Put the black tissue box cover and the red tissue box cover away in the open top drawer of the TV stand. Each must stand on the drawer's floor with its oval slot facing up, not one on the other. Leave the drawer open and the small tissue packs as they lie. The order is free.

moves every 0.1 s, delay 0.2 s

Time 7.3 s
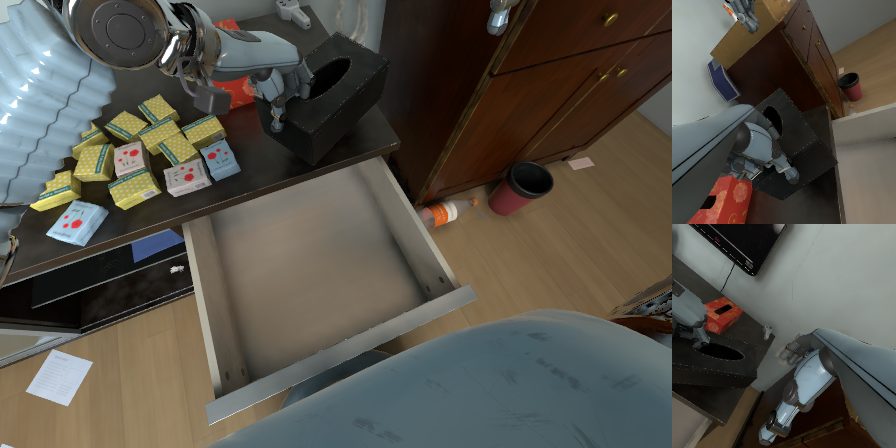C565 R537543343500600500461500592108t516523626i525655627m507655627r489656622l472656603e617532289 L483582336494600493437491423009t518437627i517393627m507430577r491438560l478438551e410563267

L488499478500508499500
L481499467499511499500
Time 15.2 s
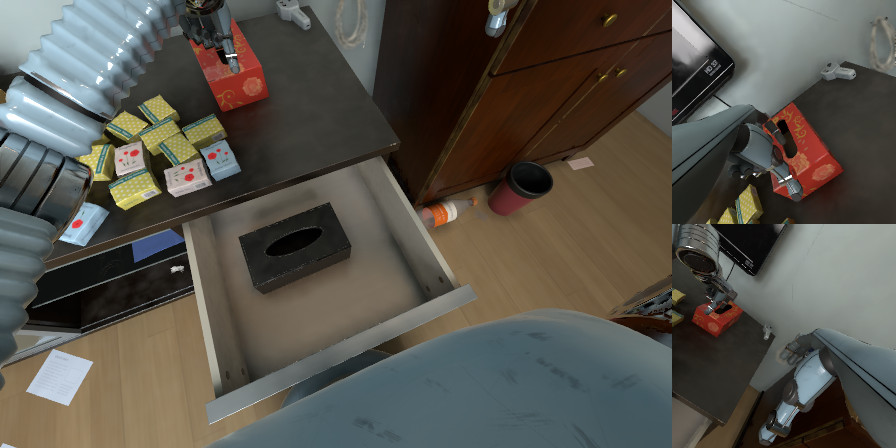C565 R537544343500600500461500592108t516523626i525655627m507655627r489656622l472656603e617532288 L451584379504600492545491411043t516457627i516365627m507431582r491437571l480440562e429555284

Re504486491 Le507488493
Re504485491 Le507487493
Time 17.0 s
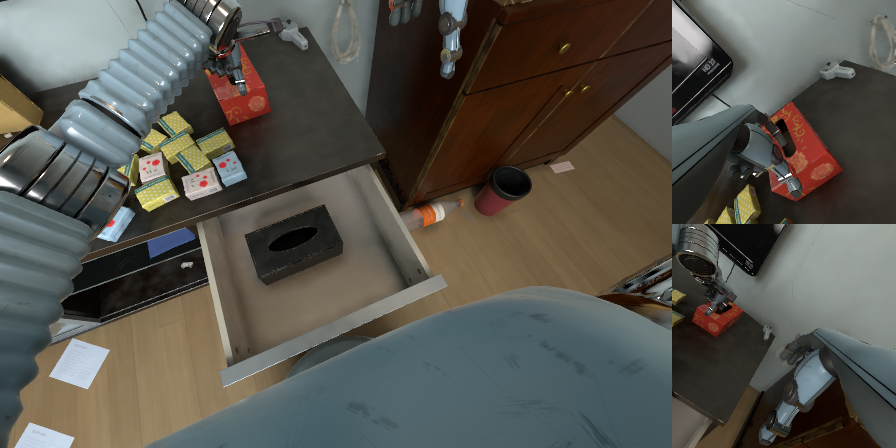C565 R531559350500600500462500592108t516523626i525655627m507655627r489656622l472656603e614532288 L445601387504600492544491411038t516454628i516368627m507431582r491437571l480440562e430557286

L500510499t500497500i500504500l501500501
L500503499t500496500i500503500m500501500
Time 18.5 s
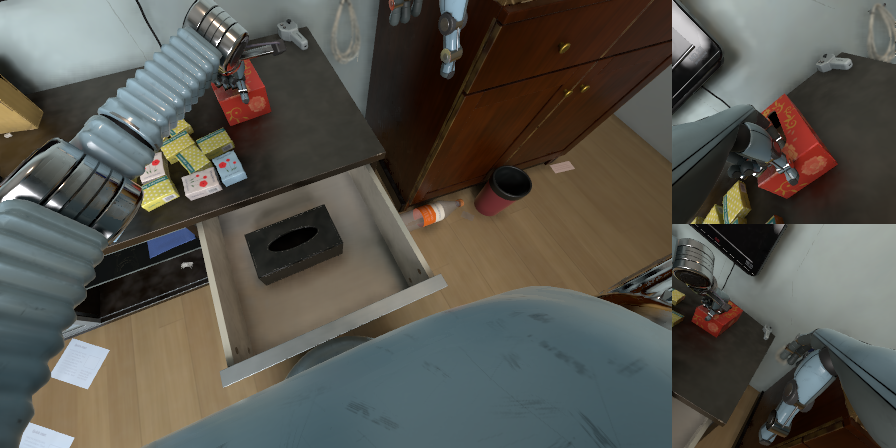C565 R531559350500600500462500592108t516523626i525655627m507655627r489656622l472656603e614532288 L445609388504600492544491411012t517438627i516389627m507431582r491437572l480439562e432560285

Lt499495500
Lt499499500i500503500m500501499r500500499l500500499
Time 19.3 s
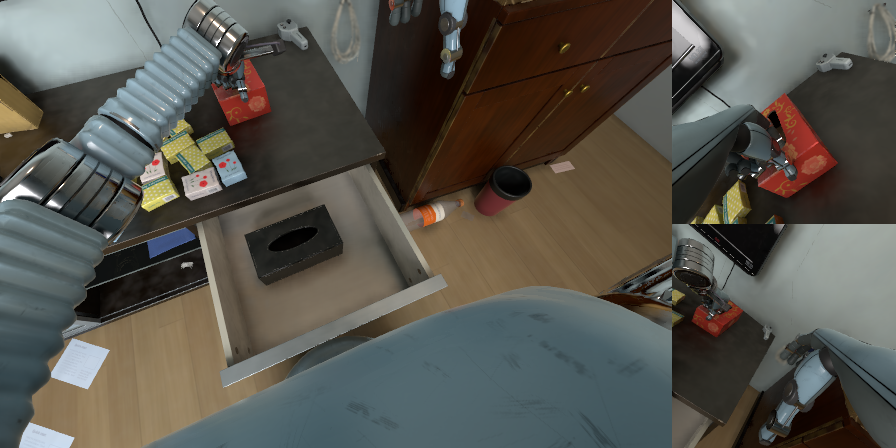C565 R531559350500600500462500592108t516523626i525655627m507655627r489656622l472656603e614532288 L445609388504600492544491411006t517433627i517391627m507431579r491438567l480439558e432560285

L500479499r499500496l500500497
L500476500500500500500t498494498i501510498r499500496l500500497
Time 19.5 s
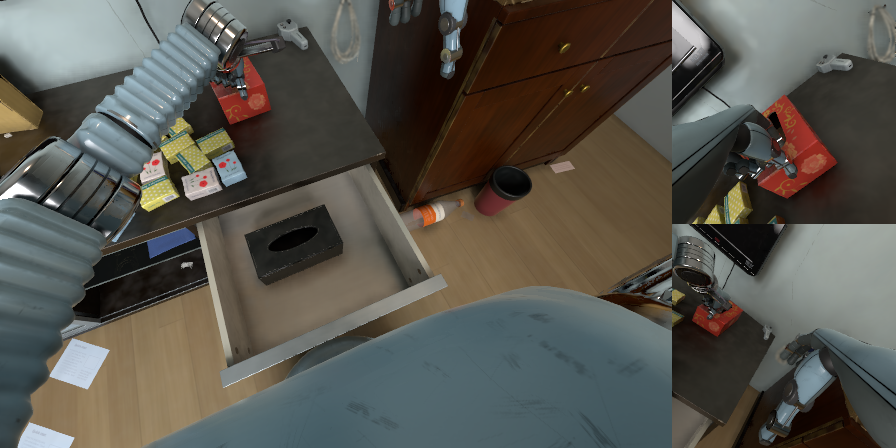C565 R531559350500600500462500592108t516523626i525655627m507655627r489656622l472656603e614532287 L444607387504600492545491411003t518430627i517390628m507431579r491438565l479439556e432560285

L500478500
L500484500m500501496r500499497l500499497
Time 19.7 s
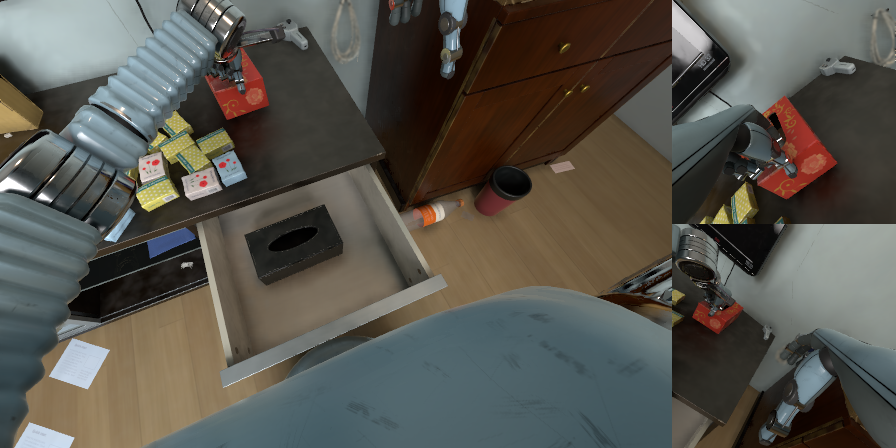C565 R531559350500600500462500592108t516523626i525655627m507655627r489656622l472656603e614532288 L445603387504600492545491411002t518430627i516390628m507432580r491438563l479439554e432558286

L500492500
Lm500501496r500498498l500499498
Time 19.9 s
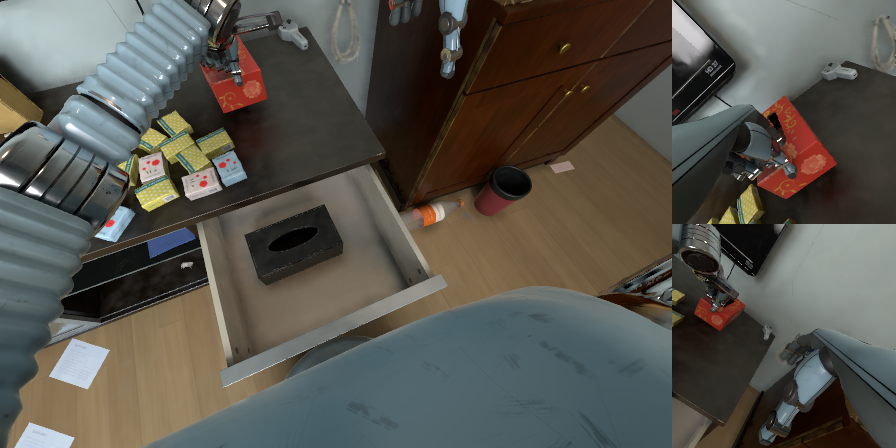C565 R531559350500600500462500592108t516523626i525655627m507655627r489656622l472656603e614532288 L445599387504600492545491411004t517431626i516390628m507431579r490439561l479439553e431556287

hold
L500498499
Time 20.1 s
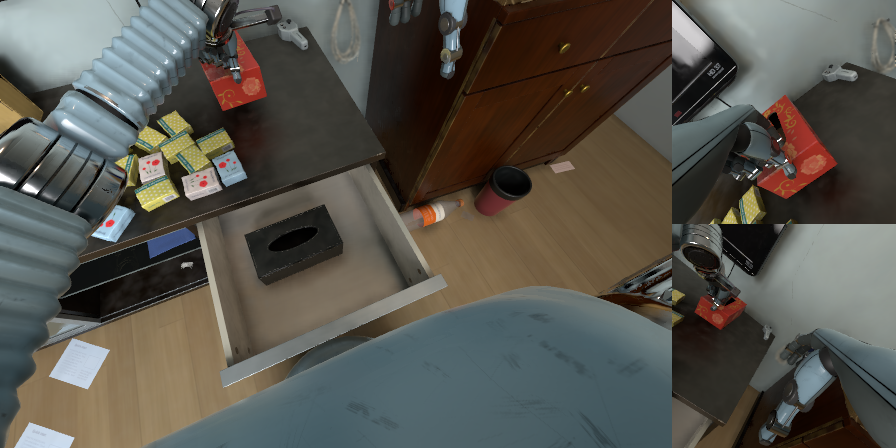C565 R531559350500600500462500592108t516523626i525655627m507655627r489656622l472656603e614532288 L445598388504600492545491411004t517431626i516391628m507431578r491438559l478438551e431556287

Lm501501496r499498499
hold
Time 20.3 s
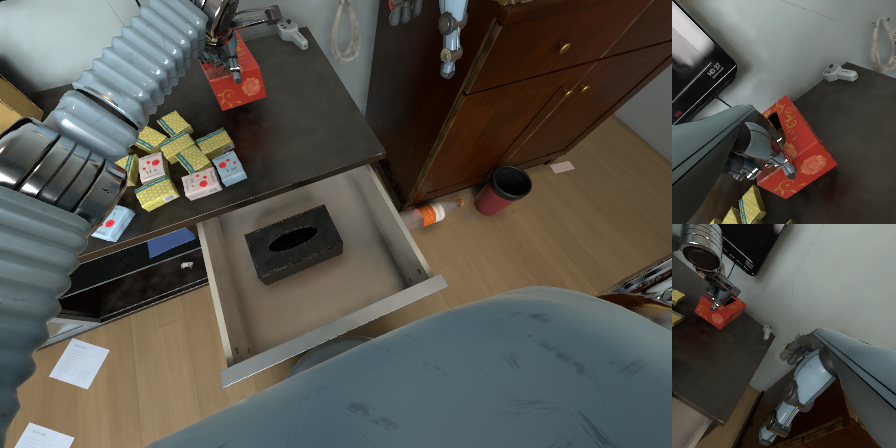C565 R531559350500600500462500592108t516523626i525655627m507655627r489656622l472656603e614532288 L445598388504600492545491411004t517431626i516391628m506431578r491437558l478438551e431556287

L501500499
L507499492501504500500
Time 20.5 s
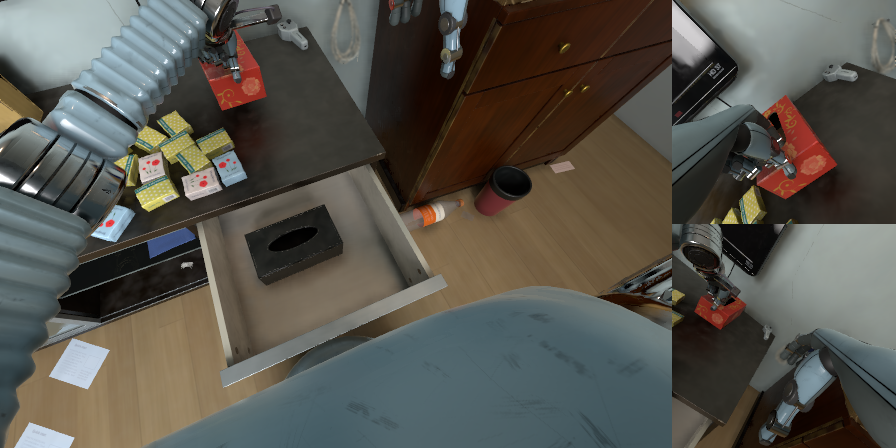C565 R531559350500600500462500592108t516523626i525655627m507655627r489656622l472656603e614532288 L445597387504600492545491411004t517431626i516391628m507431578r490436558l478438551e431556287

L514499483501508500500
L521499473501512500500e478512485
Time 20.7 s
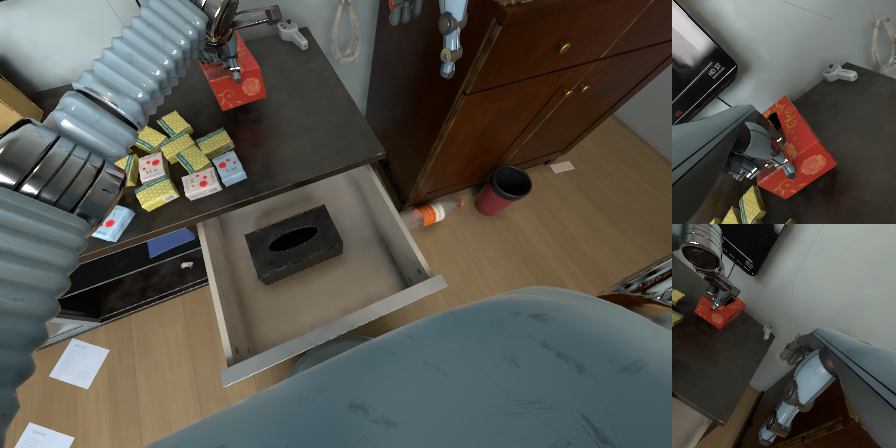C565 R531559350500600500462500592108t516523626i525655627m507655627r489656622l472656603e614532288 L445598387504600492544491411004t517431626i516390628m507431578r490435558l478438551e431556287

L526499467500516500500e475512483
L529499462500518500500e476513481
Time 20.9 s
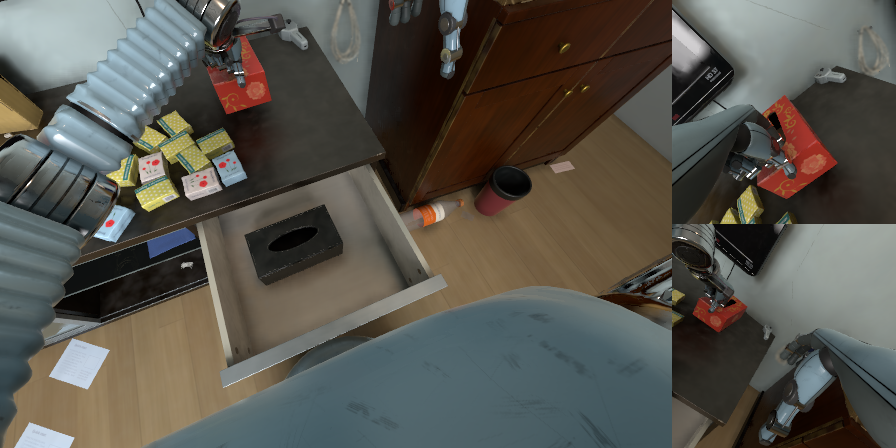C565 R531559350500600500462500592108t516523626i525655627m507655627r489656622l472656603e614532288 L449597383503600492538492408004t517431626i516390628m507431578r490435558l478438551e427558284

L528500459500518500500e478513480
L526500458500518499500e479511480
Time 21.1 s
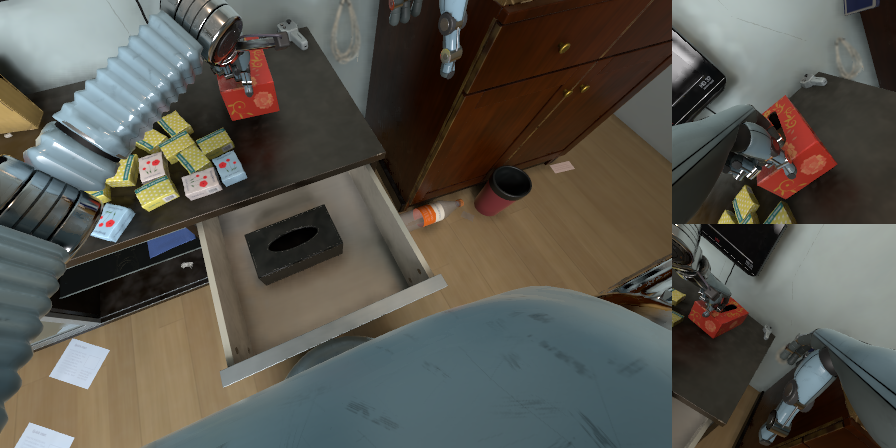C565 R531559350500600500462500592108t516523626i525655627m507655627r489656622l472656603e614532288 L454597375502600492526492404004t517431626i516391628m507431578r490435558l478438551e422561281

L524500457499519499500e479509480
L522500456499519499500e479507479
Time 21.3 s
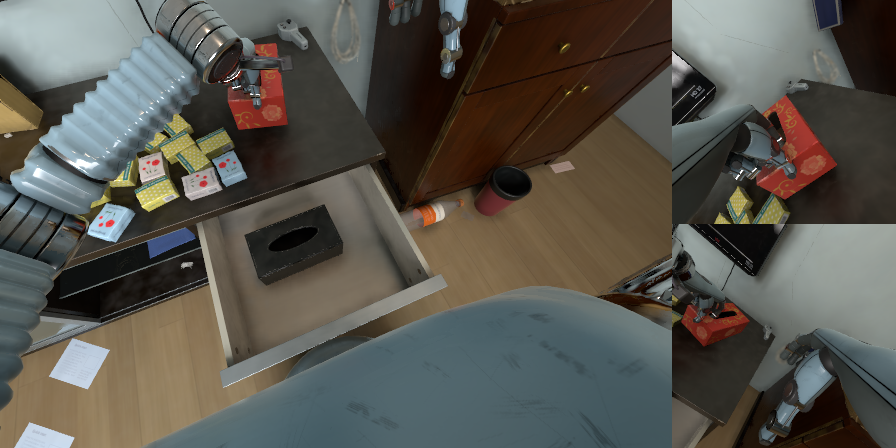C565 R531559350500600500462500592108t516523626i525655627m507655627r489656622l472656603e614532287 L460597366501600493513493401004t517431626i516391628m507431578r490435558l478438551e417564276

L520499454500518499500e480505478
L518499453500518499500
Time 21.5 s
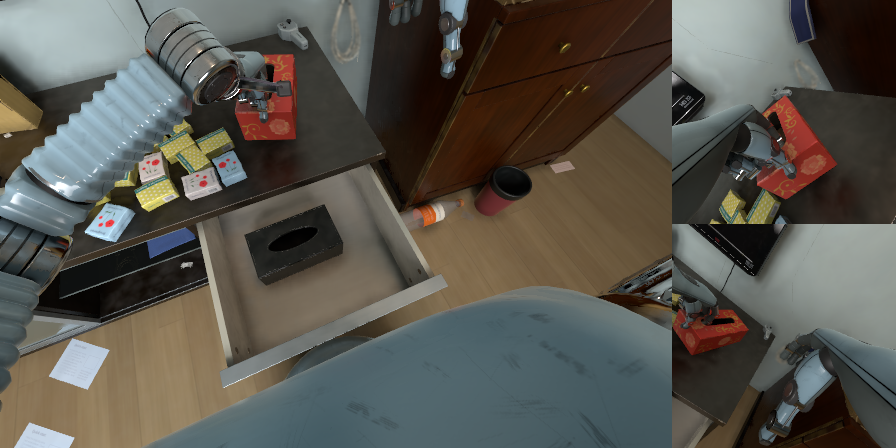C565 R531559350500600500462500592108t516523626i525655627m507655627r489656622l472656603e614532287 L465597357500600492499492400004t517431626i516391628m507431578r490435558l478438551e412566272

L516500452499519500500
L513500452499519500500
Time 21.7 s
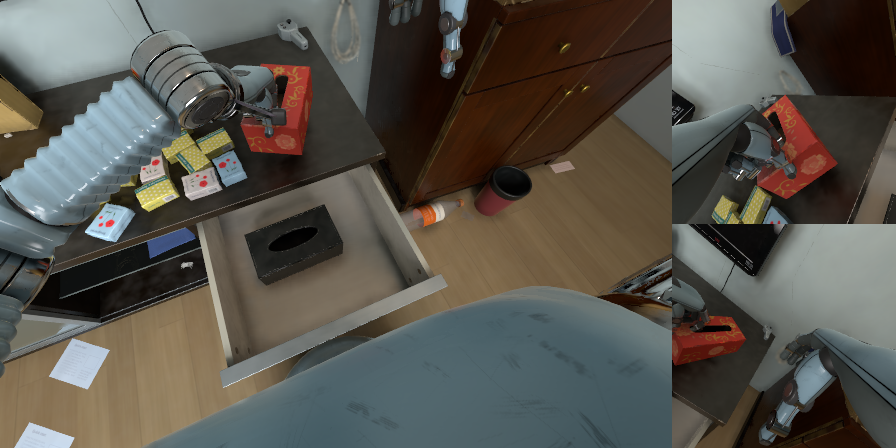C565 R531559350500600500462500592108t516523626i525655627m507655627r489656622l472656603e614532288 L469597347500600493486493401004t517431626i516391628m507431578r490435558l478438551e408567267

L511499451500519499500
L510499450500519499500
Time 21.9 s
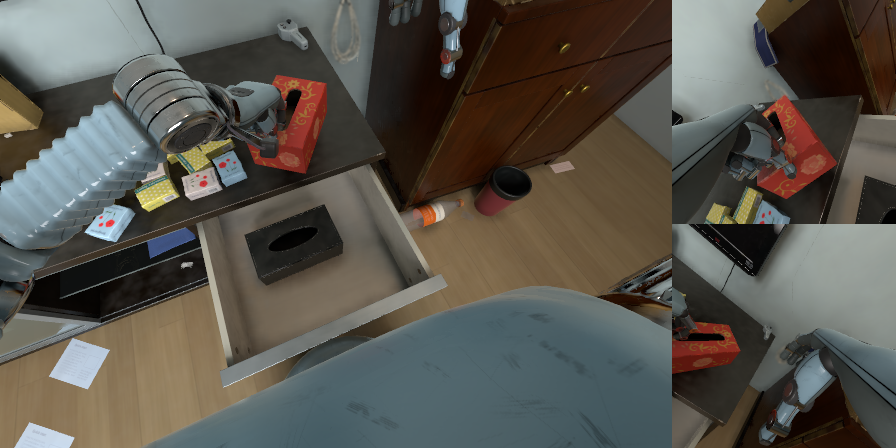C565 R531559350500600500462500592108t516523626i525655627m507655627r489656622l472656603e614532288 L472597337498600493472493404004t517431626i516391628m507431578r490435558l478438551e404568262

L510500450500519499500
L510503452499518499500
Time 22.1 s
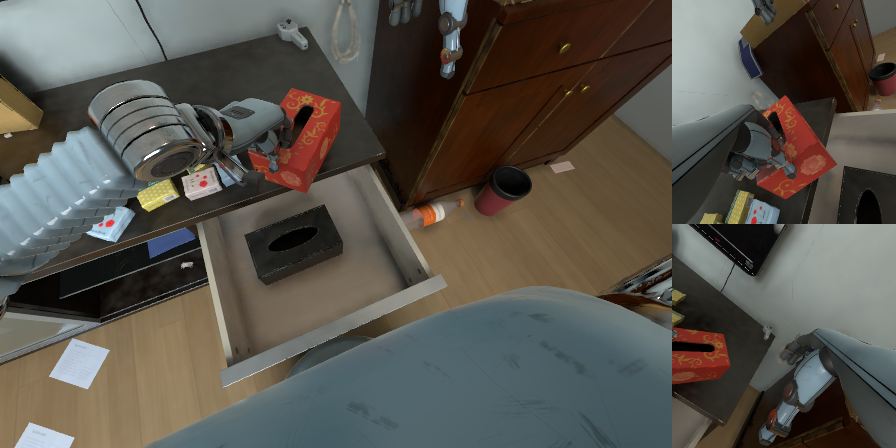C565 R530559350500600500462500592108t516523626i525655627m507655627r489656622l472656603e614532288 L474597326498600494459493409004t517431626i516391628m507431578r490435558l478438551e399568256

L511507454499518499500
L511514456500519499500
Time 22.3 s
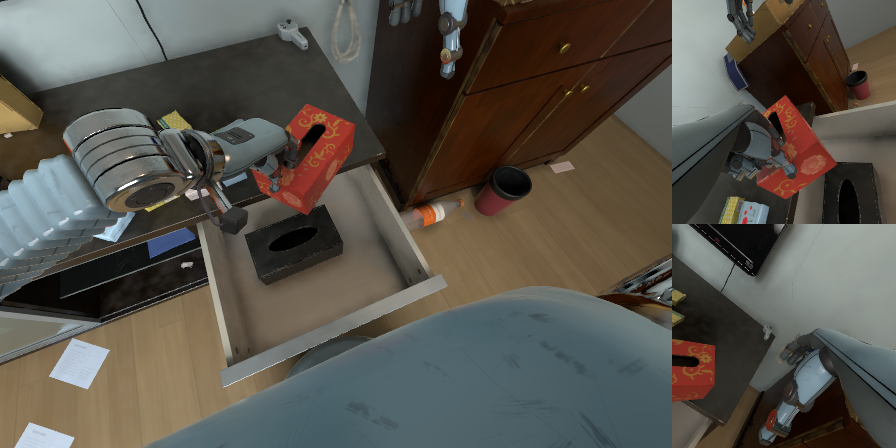C565 R531559350500600500462500592108t516523626i525655627m507655627r489656622l472656603e614532288 L476597318497600494450494414004t517431626i516391628m507431578r490435558l478438551e395568250

L512520459500519499500e490498477
L512527463500519499500
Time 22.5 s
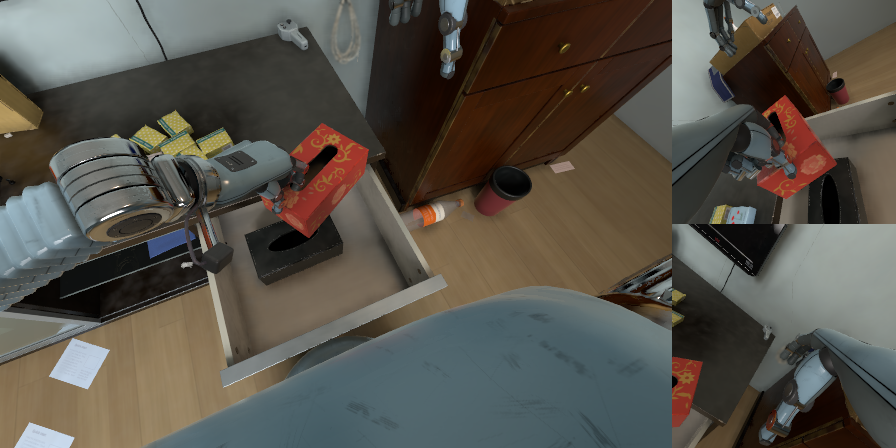C565 R531559350500600500462500592108t516523626i525655627m507655627r489656622l472656603e614532288 L479600306497600495436494423004t517431626i516391628m507431578r490435558l478438551e392567245

L513532466500518499500
L513535468500518499500
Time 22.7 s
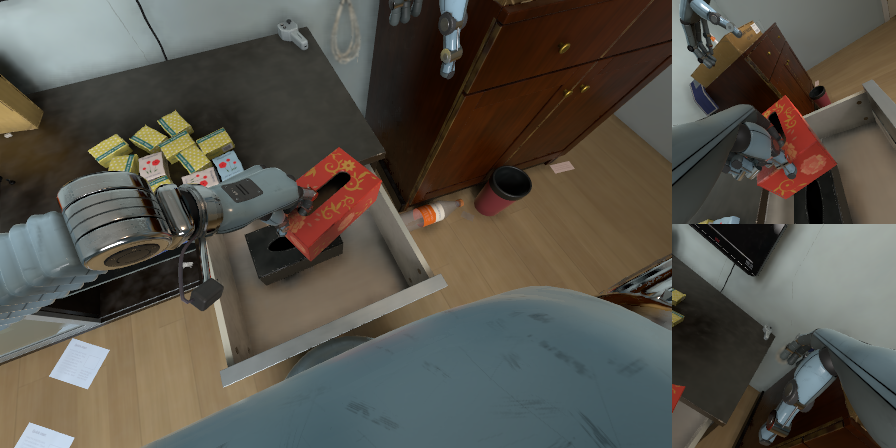C565 R531559350500600500462500592108t516523626i525655627m507655627r489656622l472656603e614532288 L481603300496600495429494430004t517431626i516391628m507431578r490435558l478438551e390567240

L513537469500518499500
L511541473500515499500
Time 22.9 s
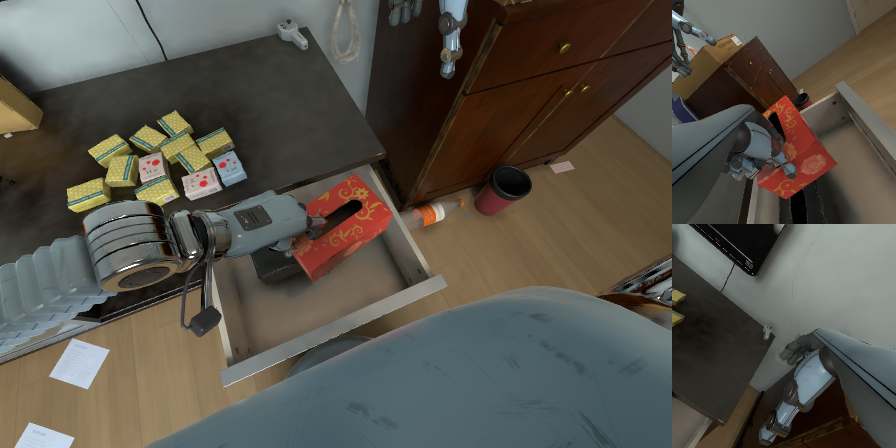C565 R531559350500600500462500592108t516523626i525655627m507655627r489656622l472656603e614532288 L484612290496600496418494443003t517431626i516391628m507431578r490435558l478438551e389568235

L508545479500512499500
L504548488500507499500
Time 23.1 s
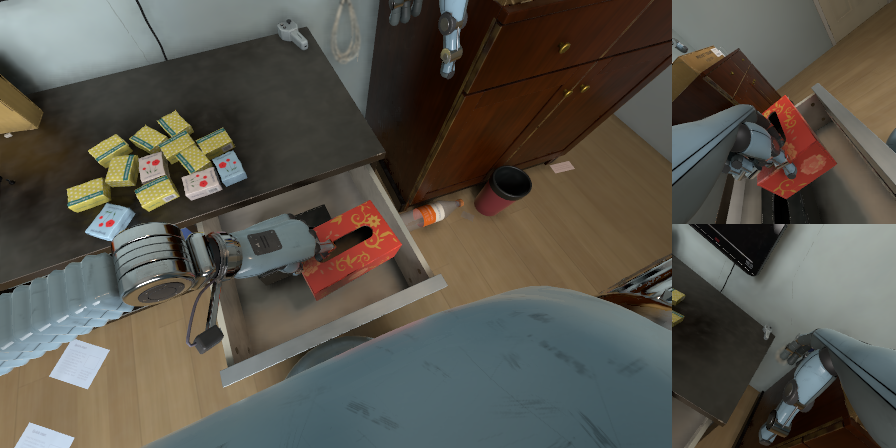C565 R531559350500600500462500592108t516523626i525655627m507655627r489656622l472656603e614532288 L487621284496600497411495455003t517431626i516391628m507431578r490435558l478438551e390570233

L501549495
L501545498500500500500
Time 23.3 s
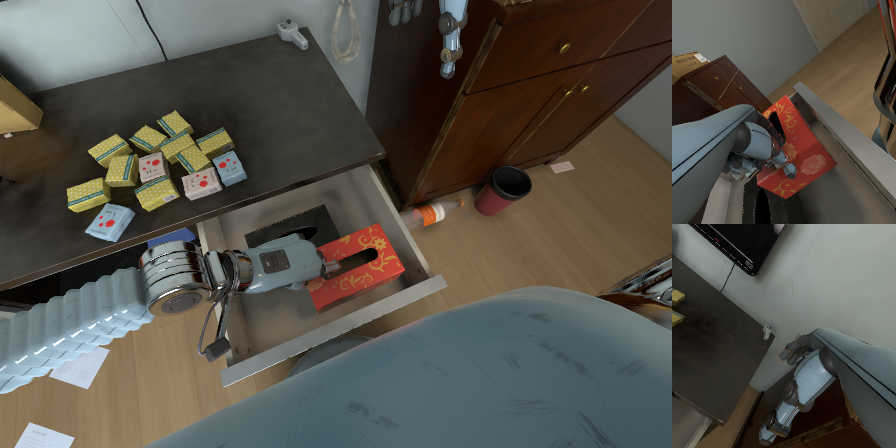C565 R531559350500600500462500592108t516523626i525655627m507655627r489656622l472656603e614532288 L488628281496600497408495461003t517431626i516391628m507431578r490435558l478438551e391573231

L500537500
L500527500
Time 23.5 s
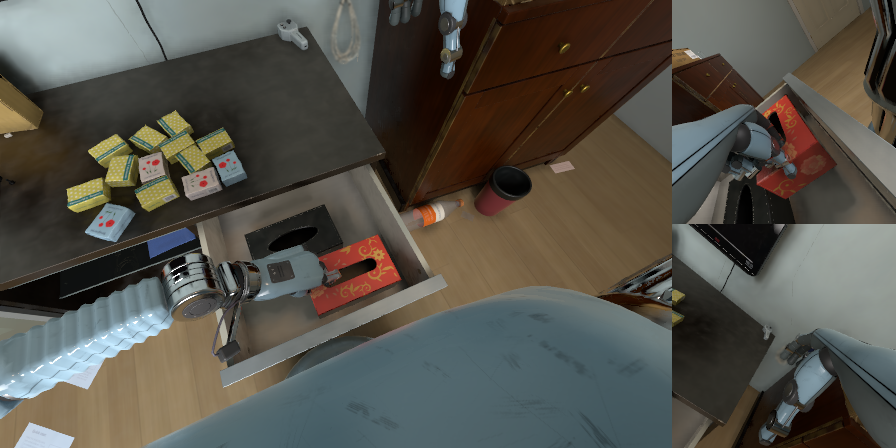C565 R531559350500600500462500592108t516523626i525655627m507655627r489656622l472656603e614532288 L488642280496600497407495463003t517431626i516391628m507431578r490435558l478438551e393577230

L500520500
L500516500
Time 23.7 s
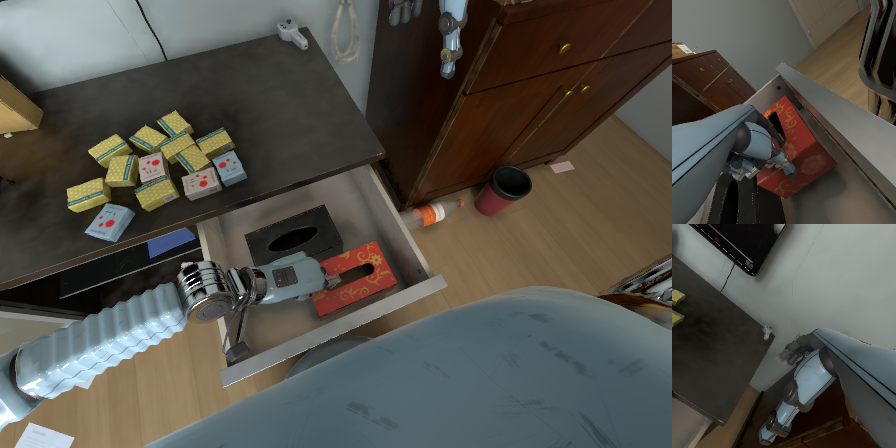C565 R531559350500600500462500592108t516523626i525655627m507655627r489656622l472656603e614532288 L488650280495600497407495463003t517431626i516391628m507431578r490435558l478438551e395580229

L500512500
L500507499
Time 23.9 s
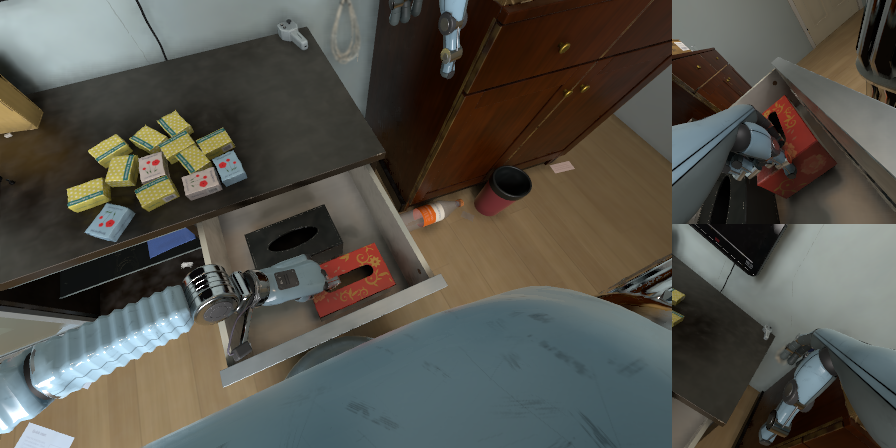C565 R531559350500600500462500592108t516523626i525655627m507655627r489656622l472656603e614532288 L488654280495600497407495463003t517431626i516391628m507431578r490435558l478438551e397582229

hold
hold
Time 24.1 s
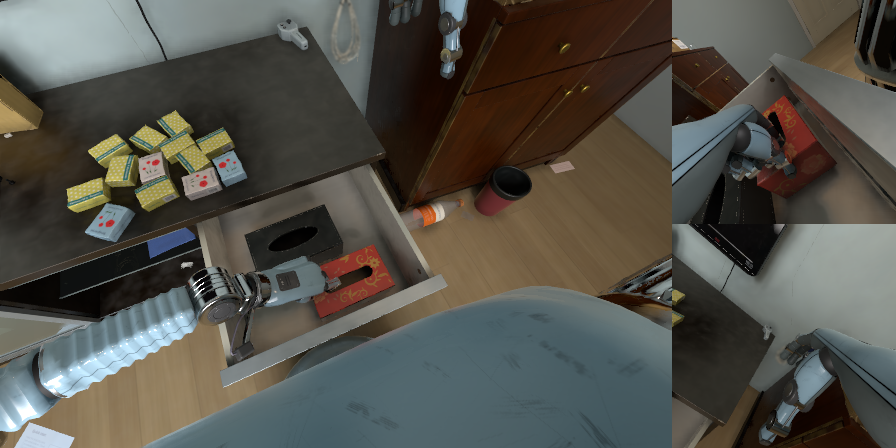C565 R531559350500600500462500592108t516523626i525655627m507655627r489656622l472656603e614532288 L489656280496600497407495463003t517430626i516391627m507431578r490435558l478438551e398583229

hold
Lt500497500i501505499m500501498
Lt500501500i500500501m500501500
Lt500502500i500498500m500500499
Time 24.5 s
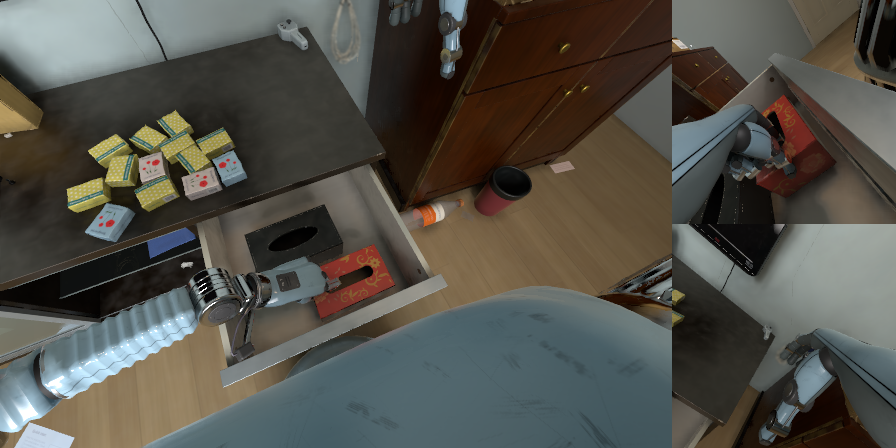C565 R531559350500600500462500592108t516523626i525655627m507655627r489656622l472656603e614532288 L489656280496600497407495463003t517430626i516391627m507431578r490435558l478438551e398583229

Lt500504501i500496500m500500499
Lt499510501i500489499m500500501r500500502l500500502
Lt498518501i500482499m500500502r501504505l502503505
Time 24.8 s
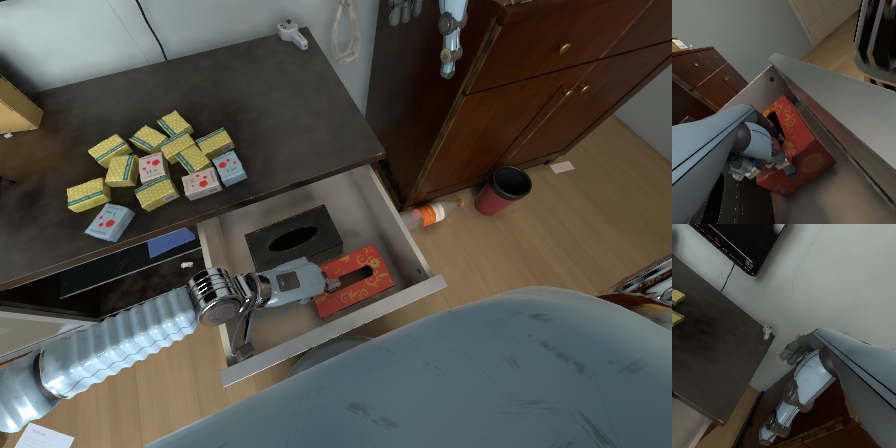C565 R531559350500600500462500592108t516523626i525655627m507655627r489656622l472656603e614532288 L488656280496600497407495463005t518432626i516390628m507431578r490435558l478438551e398583229

Lt498514501i500487500r500500506l501501505
Lt499508500i500495500m501499501r500500505l502501508
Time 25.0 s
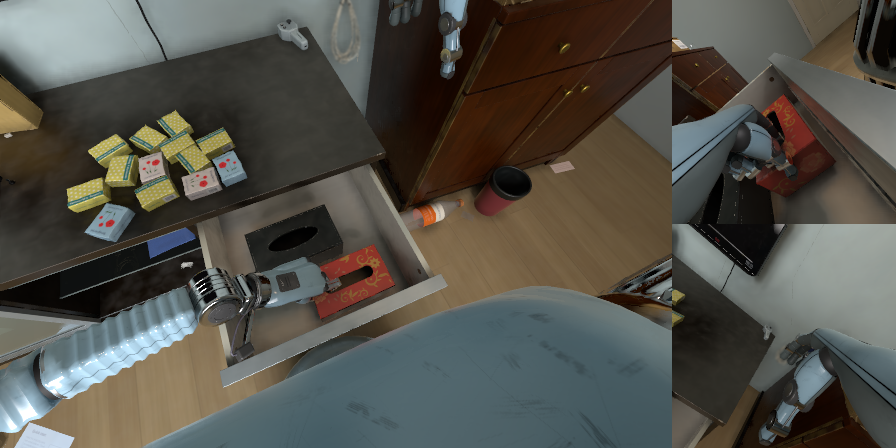C565 R531559350500600500462500592108t516523626i525655627m507655627r489656622l472656603e614532288 L488657280496600497407495463010t518435627i516385628m506431579r490435558l478438551e398583229

Lr499497506
Lt499501500r500500507l501500505
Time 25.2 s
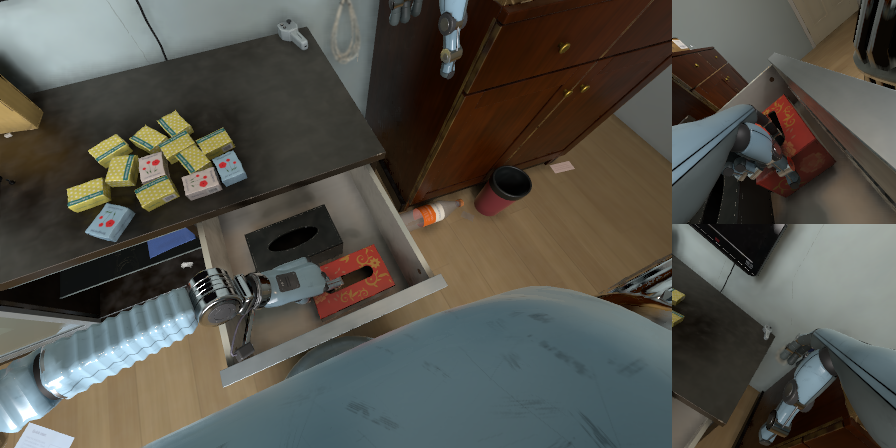C565 R531559350500600500462500592108t516523626i525655627m507655627r489656622l472656603e614532288 L488657280496600497407495463024t517444628i516375627m506432580r491438561l479440554e398583229

L500494500m500500501r500501505
L500483500r500501503l501500502
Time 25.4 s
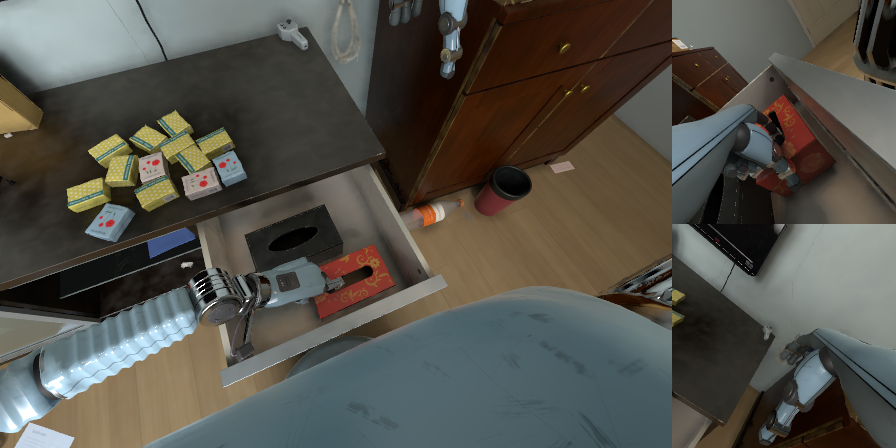C565 R531559350500600500462500592108t516523626i525655627m507655627r489656622l472656603e614532288 L488657280496600497407495463028t517447628i516373627m507431581r490436566l479440560e398583229

L500473500
L500465500r500500501
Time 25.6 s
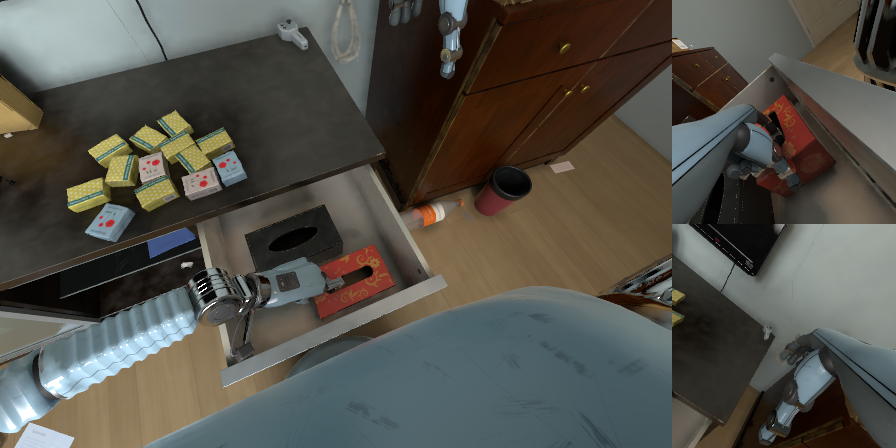C565 R531559350500600500462500592108t516523626i525655627m507655627r489656622l472656603e614532288 L488656280496600497407495462029t517448628i516374627m507431581r491437570l479440562e397583229

L500458500
L500452500
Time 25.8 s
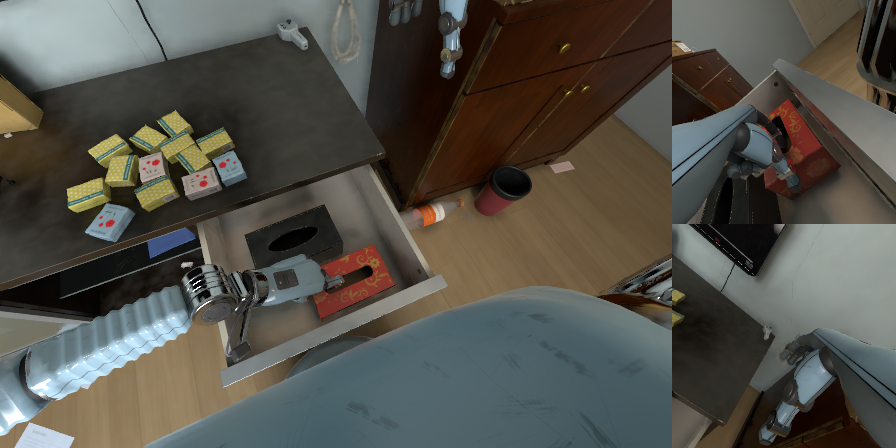C565 R531559350500600500462500592108t516523626i525655627m507655627r489656622l472656603e614532288 L488650280496600497407495462029t517448628i516374627m507431582r491437571l479440563e396581229

L500450500
L501452499
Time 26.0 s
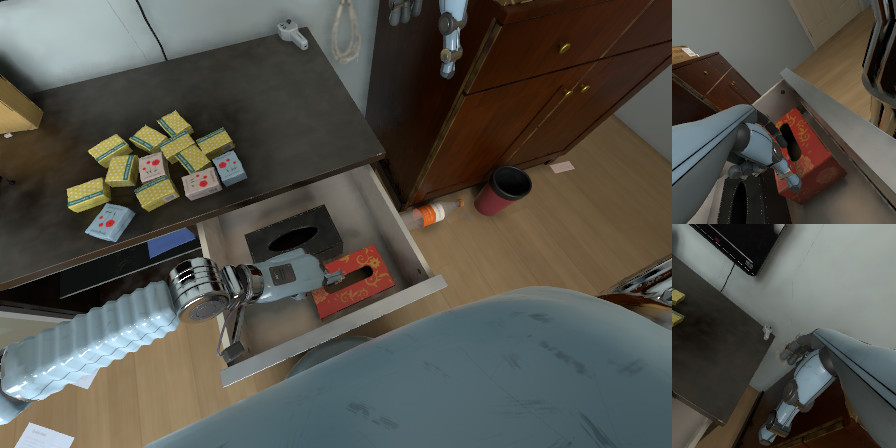C565 R531559350500600500462500592108t516523626i525655627m507655627r489656622l472656603e614532288 L488641280496600497407495462029t517448628i516374627m507432582r491437571l479440563e394578229

L501460499
L500471500
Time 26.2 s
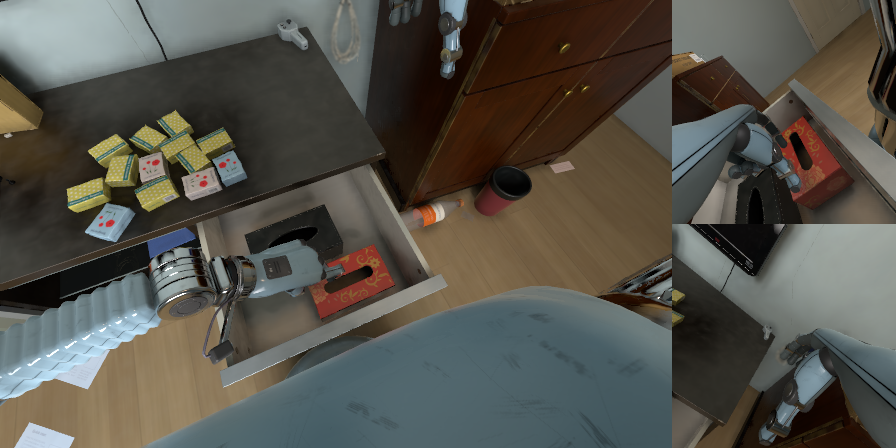C565 R531559350500600500462500592108t516523626i525655627m507655627r489656622l472656603e614532288 L488633280496600497407495462029t517448628i516374627m507432582r491437572l479440563e391574231

L500482500
hold
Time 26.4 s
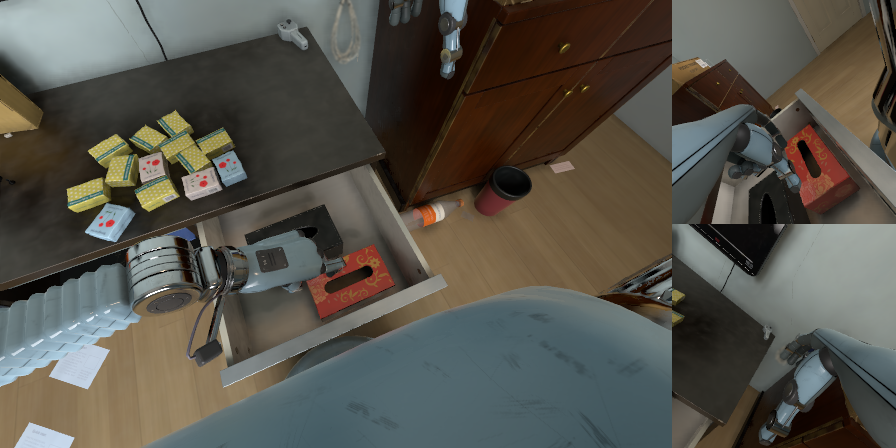C565 R531559350500600500462500592108t516523626i525655627m507655627r489656622l472656603e614532288 L488621280496600497407495462029t517448628i516374627m507431582r491437572l479440563e390570232

hold
hold
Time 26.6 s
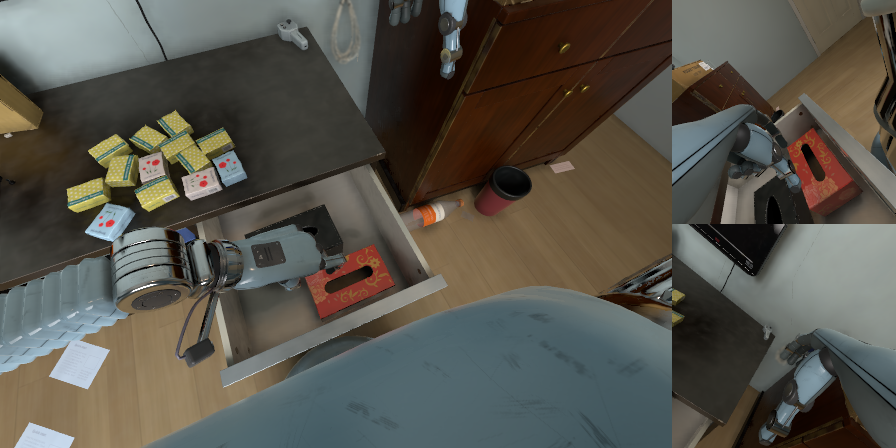C565 R531559350500600500462500592108t516523626i525655627m507655627r489656622l472656603e614532288 L488617280496600497407495463029t517448628i516374627m507431582r491437572l479440563e389568234

hold
hold
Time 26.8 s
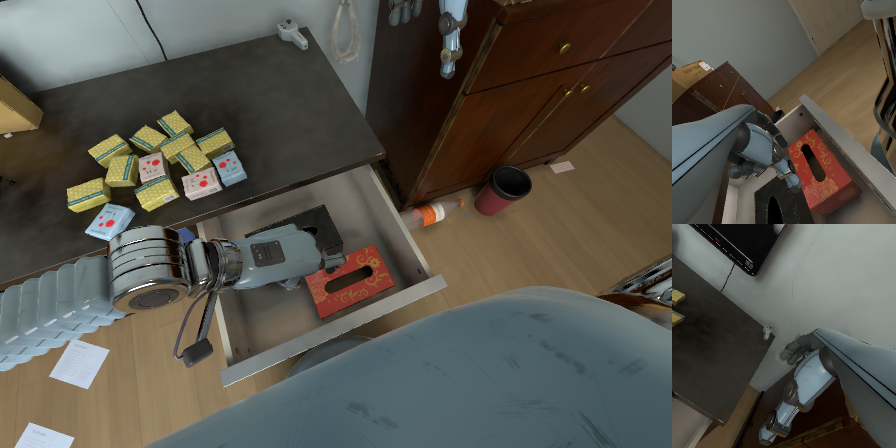C565 R531559350500600500462500592108t516523626i525655627m507655627r489656622l472656603e614532288 L488616280496600497407495462029t517448628i516374627m507431582r491437572l479440563e389568234

hold
hold
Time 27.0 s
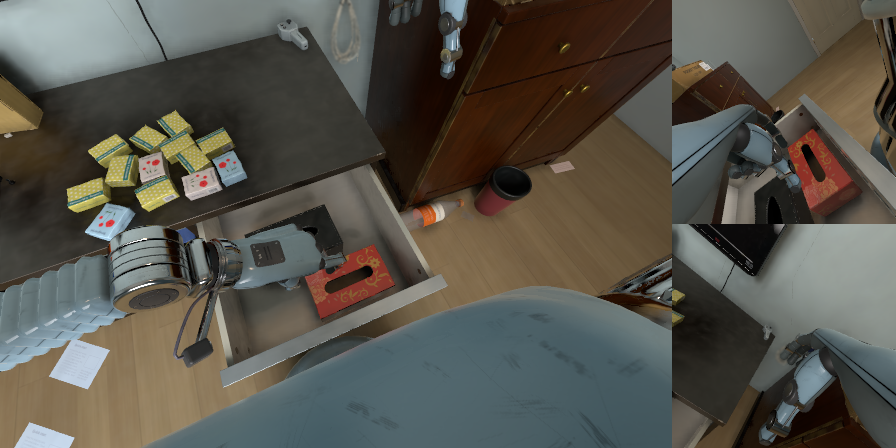C565 R531559350500600500462500592108t516523626i525655627m507655627r489656622l472656603e614532288 L488616280496600497407495463029t517448628i516374627m507431582r491437572l479440563e389568234

hold
hold
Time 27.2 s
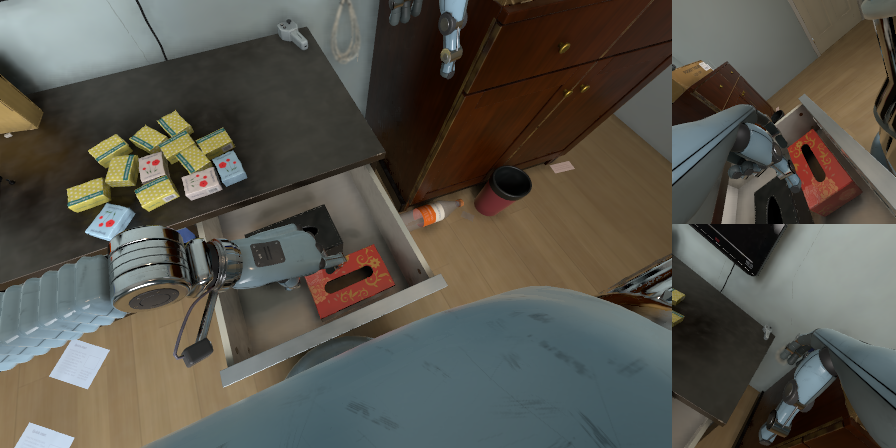C565 R531559350500600500462500592108t516523626i525655627m507655627r489656622l472656603e614532288 L488616280496600497407495463029t517448628i516374627m507431582r491437572l479440563e389568234

hold
hold
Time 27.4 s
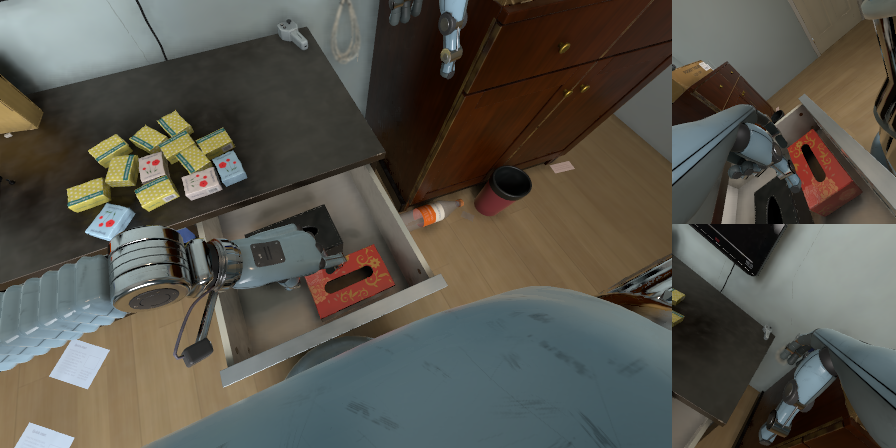C565 R531559350500600500462500592108t516523626i525655627m507655627r489656622l472656603e614532288 L488616280496600497407495463029t517448628i516374627m507431582r491437572l479440563e389568234

done
